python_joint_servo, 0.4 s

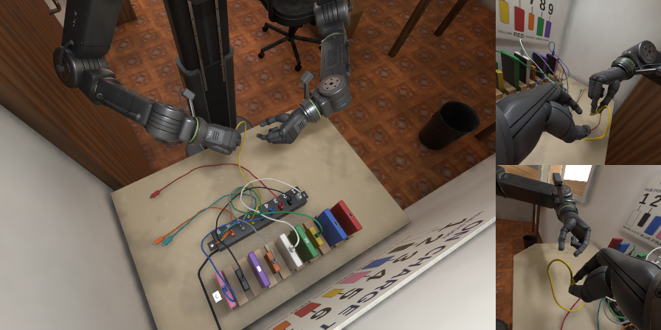R joints -16 37 -4 123 68 -60 -14, 355 -159 150, -13 41 -90, 80 58 15, 0, tips 12 31 104, 14 49 107, 6 38 53, -8 36 47, -18 35 43. L joints 24 17 -46 89 87 -60 1, 380 -88 167, -65 -57 -51, -66 75 0, 12, tips 12 -22 104, 13 -57 105, 5 -36 62, -8 -34 55, -18 -33 50. Torso joints 935. Base. Camera 671 -340 759, -35 25 -90, 57 82 1
right.servo_j([-0.276, 0.638, -0.075, 2.144, 1.190, -1.048, -0.250])
right.gripper.move(0.000)
right.move_thumb(0.012, 0.031, 0.104)
right.move_index(0.014, 0.049, 0.107)
right.move_middle(0.006, 0.038, 0.053)
right.move_ring(-0.008, 0.036, 0.047)
right.move_little(-0.018, 0.035, 0.043)
left.servo_j([0.420, 0.297, -0.805, 1.557, 1.525, -1.044, 0.026])
left.gripper.move(0.012)
left.move_thumb(0.012, -0.022, 0.104)
left.move_index(0.013, -0.057, 0.105)
left.move_middle(0.005, -0.036, 0.062)
left.move_ring(-0.008, -0.034, 0.055)
left.move_little(-0.018, -0.033, 0.050)
torso.move(0.935)
base.move(0.000, 0.000, 0.000)

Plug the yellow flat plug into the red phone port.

right.servo_j([-0.225, 0.589, -0.100, 1.957, 1.601, -1.114, -0.549])
right.move_thumb(0.016, 0.045, 0.099)
right.move_index(0.016, 0.033, 0.102)
right.move_middle(0.005, 0.038, 0.053)
right.move_little(-0.018, 0.034, 0.043)
left.servo_j([0.329, 0.295, -0.789, 1.590, 1.513, -0.947, -0.029])
left.move_thumb(0.013, -0.022, 0.104)
left.move_little(-0.018, -0.033, 0.049)
